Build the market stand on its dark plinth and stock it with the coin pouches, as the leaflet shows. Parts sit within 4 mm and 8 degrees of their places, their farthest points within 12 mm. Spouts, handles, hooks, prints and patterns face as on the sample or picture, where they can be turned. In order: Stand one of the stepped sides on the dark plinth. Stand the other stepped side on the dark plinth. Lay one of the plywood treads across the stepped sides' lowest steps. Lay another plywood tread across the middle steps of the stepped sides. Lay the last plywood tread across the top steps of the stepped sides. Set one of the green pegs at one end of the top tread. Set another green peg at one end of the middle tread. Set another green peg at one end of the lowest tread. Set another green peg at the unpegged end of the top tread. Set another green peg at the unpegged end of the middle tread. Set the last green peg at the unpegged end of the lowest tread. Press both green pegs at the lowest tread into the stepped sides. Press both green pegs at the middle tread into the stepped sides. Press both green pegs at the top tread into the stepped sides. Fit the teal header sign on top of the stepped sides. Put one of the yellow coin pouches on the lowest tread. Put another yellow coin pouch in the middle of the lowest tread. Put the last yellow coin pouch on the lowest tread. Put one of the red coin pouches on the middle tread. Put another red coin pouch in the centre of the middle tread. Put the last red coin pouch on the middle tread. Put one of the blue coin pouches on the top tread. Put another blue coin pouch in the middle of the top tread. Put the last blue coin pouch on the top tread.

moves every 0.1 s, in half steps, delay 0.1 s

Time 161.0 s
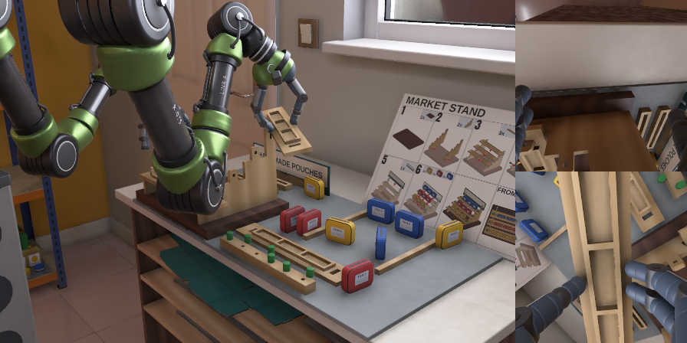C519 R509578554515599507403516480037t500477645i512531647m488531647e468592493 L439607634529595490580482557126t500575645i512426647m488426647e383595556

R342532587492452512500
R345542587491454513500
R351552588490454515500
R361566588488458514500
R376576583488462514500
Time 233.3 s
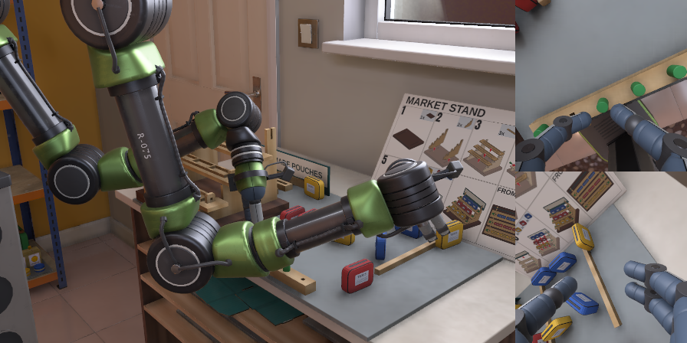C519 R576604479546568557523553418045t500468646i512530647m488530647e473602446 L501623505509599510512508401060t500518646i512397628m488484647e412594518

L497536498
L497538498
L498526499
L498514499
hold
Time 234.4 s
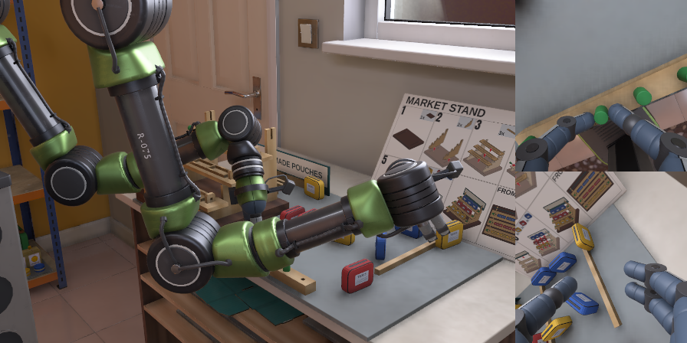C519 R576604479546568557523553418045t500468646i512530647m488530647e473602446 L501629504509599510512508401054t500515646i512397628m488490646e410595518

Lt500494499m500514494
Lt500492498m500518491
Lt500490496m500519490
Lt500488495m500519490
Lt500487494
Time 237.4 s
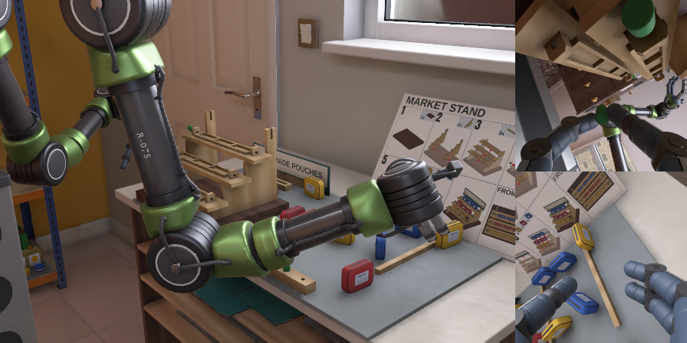C519 R576604479546568557524553418045t500468646i512530647m488530647e473602446 L434606596543547423586452519052t500514646i512397628m488491646e376597552

L460588543467466507500
L483560515481478507500
hold
hold
hold
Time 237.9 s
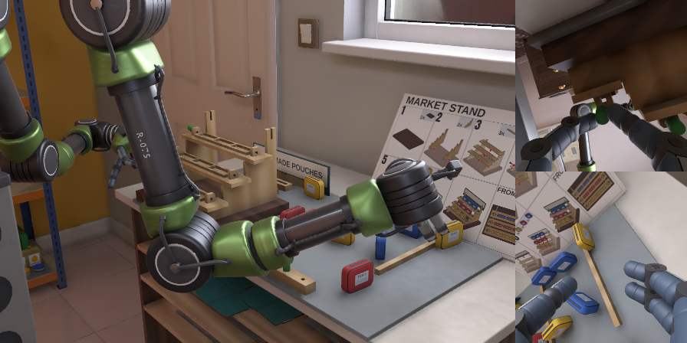C519 R576604479546568557523553418045t500468646i512530647m488530647e473602446 L428619604556534425582461543052t500514646i512397628m488491646e374597553

L498502499500500500500
hold
hold
L502498494503494499500
L502498489504488501500
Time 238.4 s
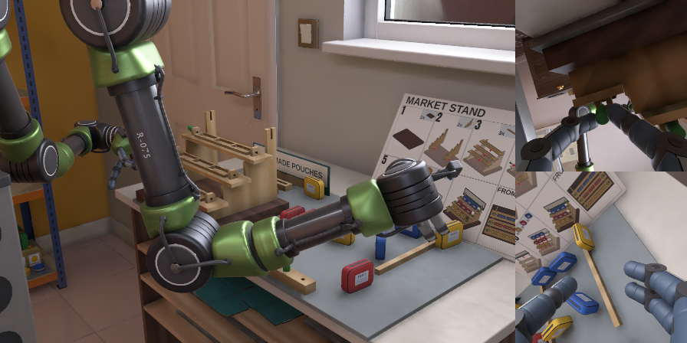C519 R576604479546568557523553418045t500468646i512530647m488530647e473602446 L428619604556535425582462543052t500514646i512397628m488491646e374598553

L504498486504486501500
L505498484
L507500486
L509502487
L509500487
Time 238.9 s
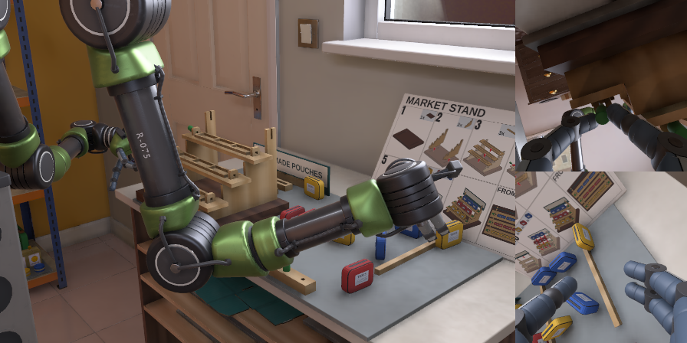C519 R576604479546568557523553418045t500468646i512530647m488530647e473602446 L429619602561536429579461548052t500514646i512397628m488491646e373599547

L510498485
L511498483
L510498485
L501500496
L490502508t500499500m500508497
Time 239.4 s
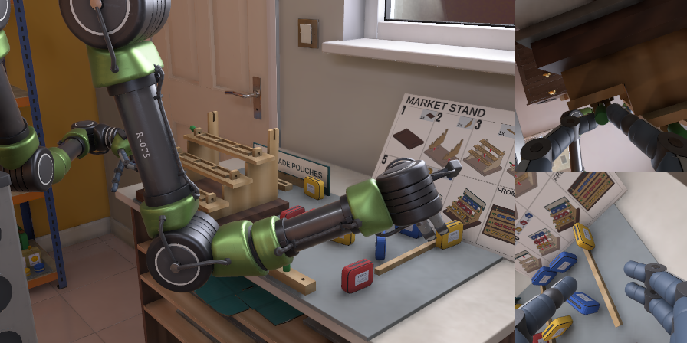C519 R575604480546568557524553418045t500468646i512530647m488530647e473602446 L430619600561536430579461548052t500513645i512397628m488491646e373600545

L489502509t500498500m500512495
Lt500496500m500515494
L494500506t500493499m500518492
Lt500490497m500519490
Lt500487495m500519490
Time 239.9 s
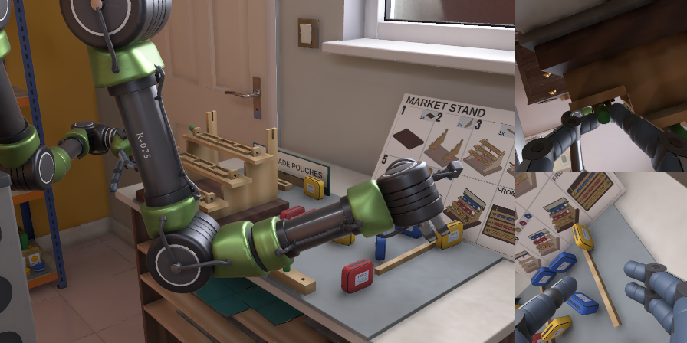C519 R576604479546568557523553418045t500468646i512530647m488530647e473602446 L429619601561536429579461548054t500516647i512397628m488493646e373600547

hold
hold
Lt500506500m500492500
Lt500510499m500491499
Lt500514499m500491499
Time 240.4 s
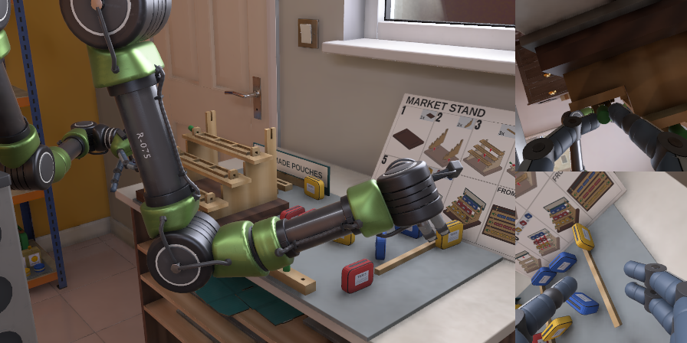C519 R576604479546568557523553418045t500468646i512530647m488530647e473602446 L429619601561536429579461548054t500516647i512397628m488492646e373600547

Lt500508499m500490499
Lt500498500m500496501
Lt500492500m500499502
Lt500492500m500502502
Lt500494499
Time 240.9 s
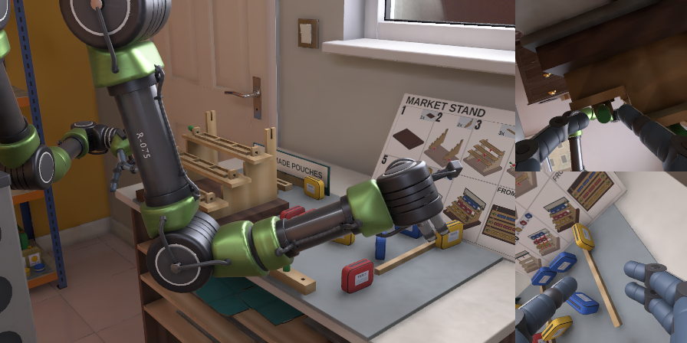C519 R576604479546568557523553418045t500468646i512530647m488530647e473602446 L429619602561536429579461548065t500522646i512397628m488482646e373600547

hold
hold
R488500504490494486500t500505500i500495500m500495500 L486494517t500503500i500528517m500497500
R472502513478486471500t500512500i500488500m500488500 L471492533i500541518
R449506526460472448500t500504500i500498500m500498500 L452488533498508499500
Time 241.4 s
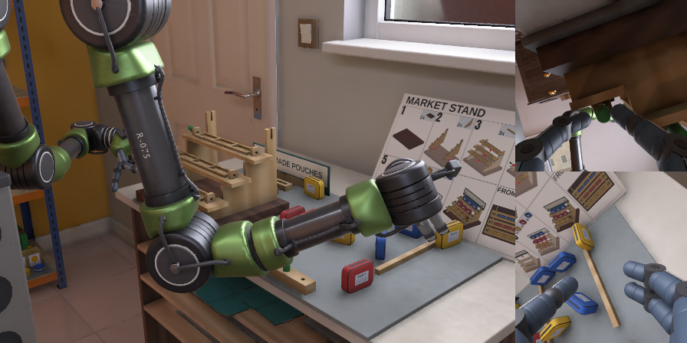C519 R575605480548568556528548417037t500472646i512526647m488526647e472602447 L428619603561536429579461548053t500520646i512416641m488482647e373599549

R427508538446460429500t500509497i500493498m500492498 L443488518496514499500i500523506m500498500
R412508547439446414500t500504500i500496500m500496500 L452492504496514499500i500516501
R402508550438434409500t500509497i500493498m500493498 L471494497496510499500i500514501
R398508550441424408500t500517494i500486496m500487496 Li500512500
R397508547443418408500t500501501i500498500m500498500 Li500512500
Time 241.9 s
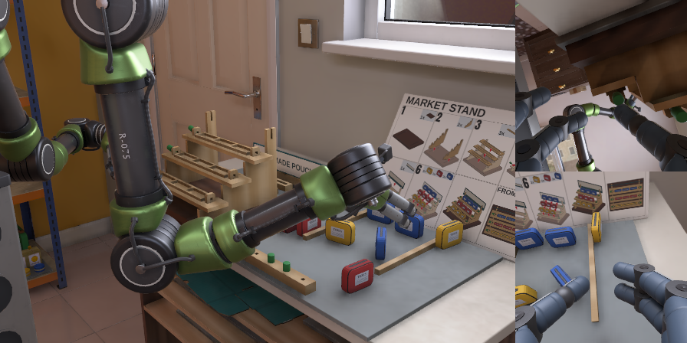C519 R559606489565557551567489427015t500485643i512517645m488517645e455604449 L420618606556534425582462543040t500521646i512448647m488480647e372597554

R397508547447412410500t500503500i500497500m500496500 Li500512500
R400508547450406409500t500492504i500505503m500505503 Li500512500
R403508546452402413500t500495502 Li500512500
R404508544455398415500i500503501m500503501 Li500512500
R406508544457394419500 Li500512500
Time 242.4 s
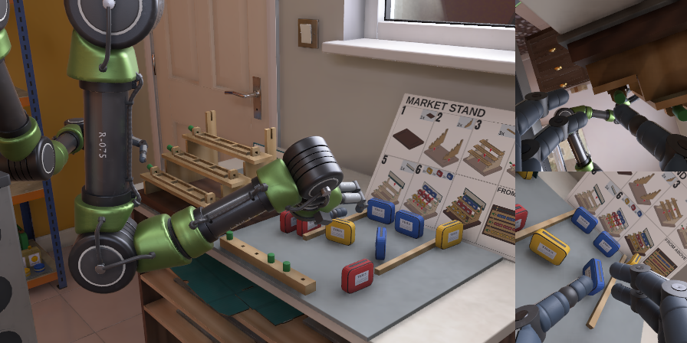C519 R542607498558541570571432481017t500482645i512517647m488517647e442603448 L420617606556534424582462543032t500521646i512463647m488480647e372597554

R408508542459390420500 Li500512500
R411508540460388423500 Li500512500
R413508538460388426500 Lt500496498i500501499m500503499
R415508538461386429500 Lt500500499i500503500m500500499
R417508539460386430500 Lt500501500i500503500m500499500
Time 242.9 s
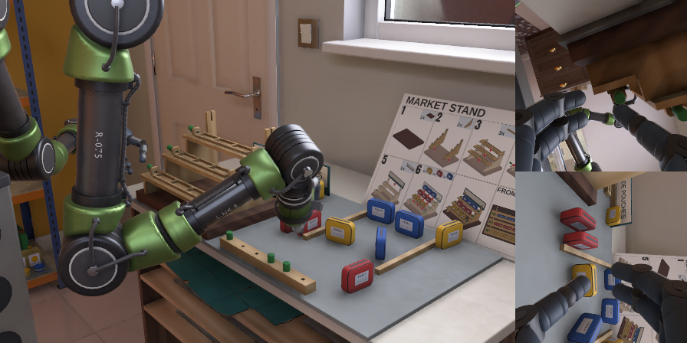C519 R521609508514544588510410543019t500481645i512518647m488518647e439602444 L420617606556534424582462543023t500519644i512475646m488481646e372597554

R420508538459384432500 Lt500502501m500499500
R421508539457384434500 Lm500499501
R423508538456384435500
R423510538454384436500
R424512536451386436500
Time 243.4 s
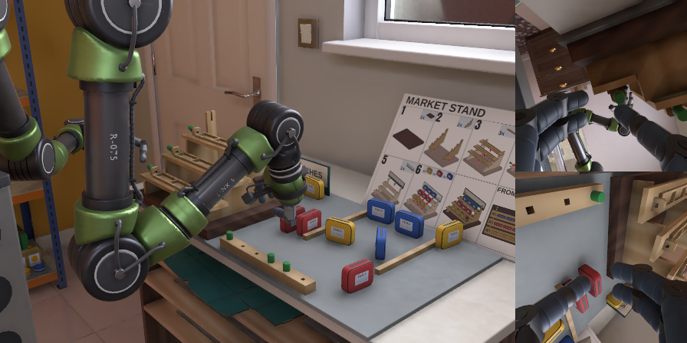C519 R507612515479568570442434547019t500481645i512518647m488518647e444603442 L420617606556534424582462543024t500521645i512480647m488480647e372597554

R424512536449388435500
R425516534446390436500
R425520534445392435500
R429526532442396435500
R434532528443404438500
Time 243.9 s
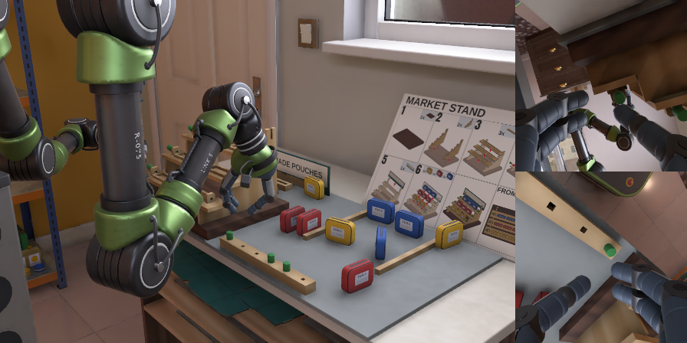C519 R491616521483597515401484495019t500481645i512518647m488518647e453603444 L420618606556534424582462543024t500521645i512480647m488480647e372597554

R451536520452424449500
R466536511464446464500
R483526503478470478500
R493516500
hold
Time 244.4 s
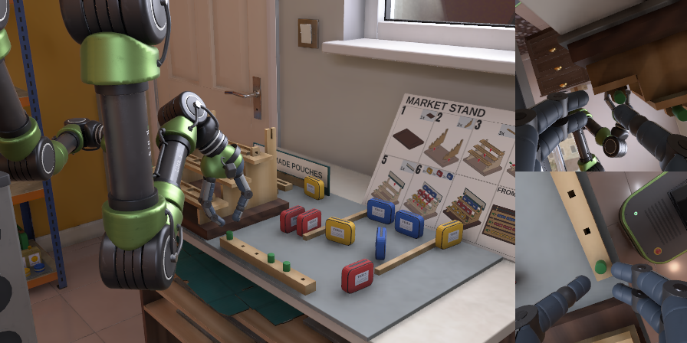C519 R485622524507599489408502461019t500481645i512518647m488518647e455604445 L420618606556534424582462543024t500521645i512480647m488480647e372597554

R499502497500498500500
hold
hold
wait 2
L501498496
L503498495
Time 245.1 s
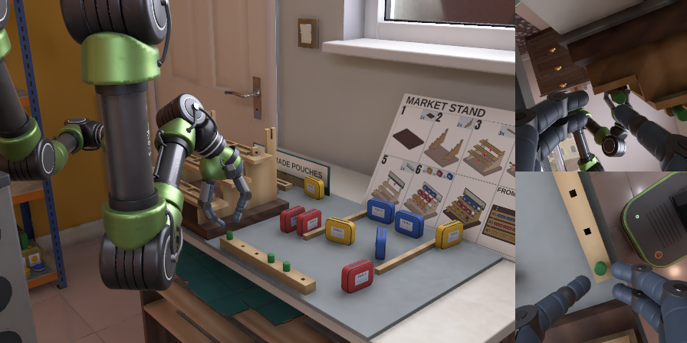C519 R485623524507599489408502460019t500481645i512518647m488518647e455604445 L420618606556534424582462543024t500521645i512480647m488480647e372597554

hold
hold
hold
hold
Rt500501500i500498500m500481493
Rm500480492
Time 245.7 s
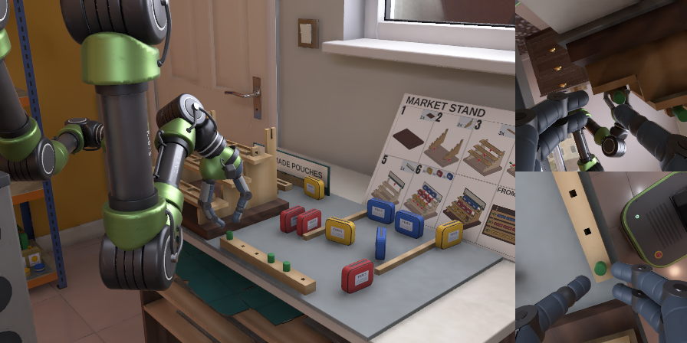C519 R485623524507599489408502460018t500481645i512518647m488515646e455604445 L420617605556534424582462543024t500521645i512480647m488480647e372597554

Rm500481491
Rt500501500m500482489
Rm500483488
Rm500484487
Rm500489489
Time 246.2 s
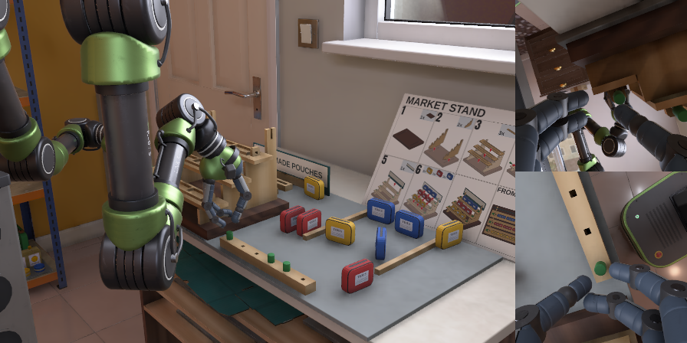C519 R485623524507599489408502460002t500482646i512516646m488487631e455604445 L420617605556534424582462543024t500521645i512480647m488480647e372597554

Rm500492490
Rm500494491
Rm500495491
Rm500495491
Rm500496491
Rm500496491
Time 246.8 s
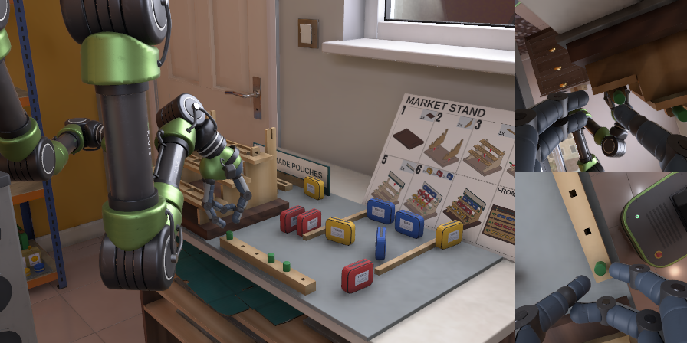C519 R485623524507599489408502460001t500481646i512516646m488481621e455604445 L420617605556534424582462543024t500521645i512480647m488480647e372597554

Rm500496491
R501500498m500497491
R501508498m500497491
R503518499m500498492
R501524498m500499492
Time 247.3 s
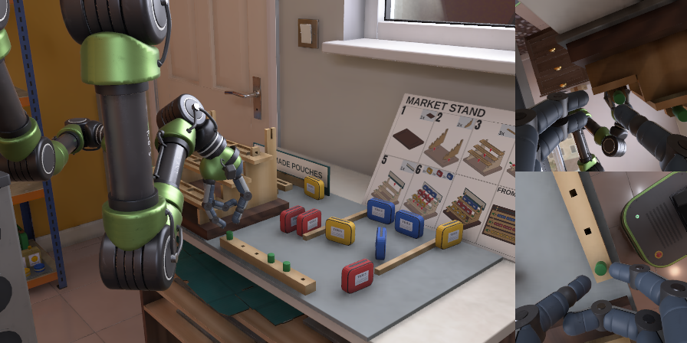C519 R485623524507599489408502460000t500482646i512516646m488478610e455604445 L420617605556534424582462543024t500521645i512480647m488480647e372597554

R501528498m500500493
R501528498m500500493
R501528498m500500493
hold
R499510497
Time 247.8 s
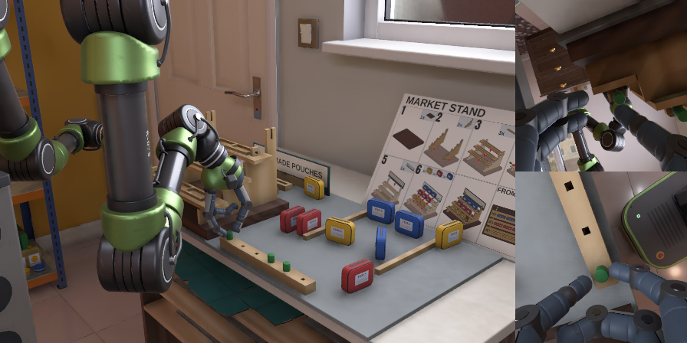C519 R485629524507599488408502460000t500482646i512516646m488478599e455603443 L420617605556534424582462543024t500521645i512480647m488480647e372597554

hold
hold
hold
Rt500507500i500490499
hold
hold
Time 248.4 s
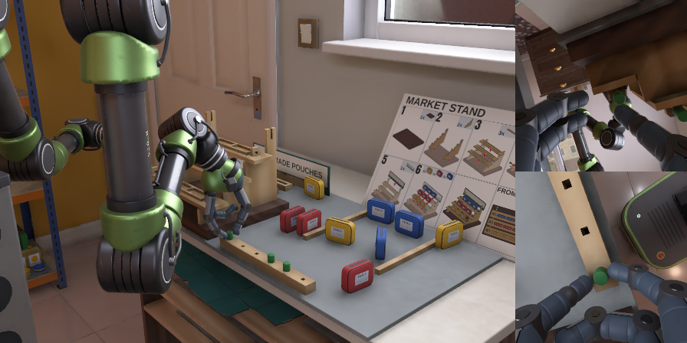C519 R485630524507599489408502460000t500486646i512512647m488478598e455603442 L420617605556534424582462543024t500521645i512480647m488480647e372597554

Rt500505499i500491498
Rt500507498i500487496
Rt500510497i500484494
Rt500512497i500482493
Rt500513496i500481491
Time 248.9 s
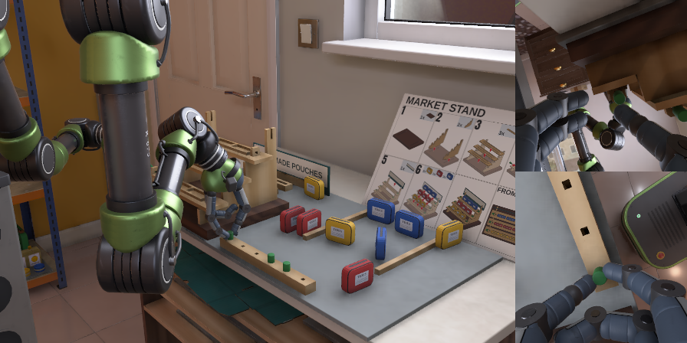C519 R485630524507599489408502460000t500487647i512510647m488478598e455603442 L420617605556534424582462543024t500521645i512480647m488480647e372597554

Rt500515494i500480490
hold
hold
R499486497
R499472497
R503456499503500502500
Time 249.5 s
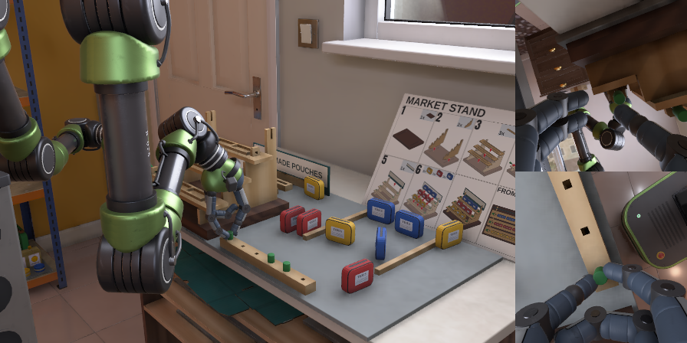C519 R485629524507599489408502460000t500488647i512510647m488478598e455603443 L420617605556534424582462543024t500521645i512480647m488480647e372597554

R508444503509502508500
R526432515527506525500
R547420531544510543500
R570408551565514562500
R587400567580516574500
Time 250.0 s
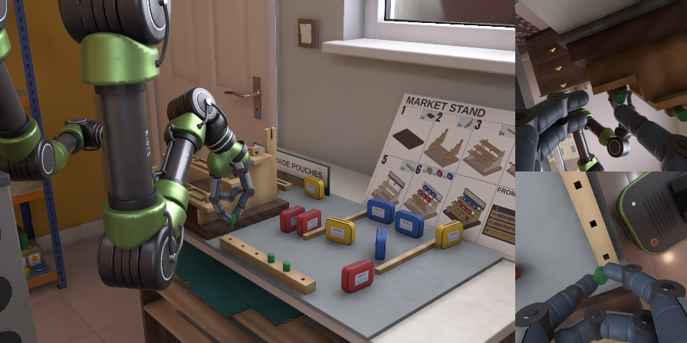C519 R489617528493600503407494463000t500488647i512510647m488478598e456604449 L420617605556534424582462543024t500521645i512480647m488480647e372597554

R596398580590516581500
R598400588594514583500
R587416593592512582500
R570436594585510575500
R539466583567508558500
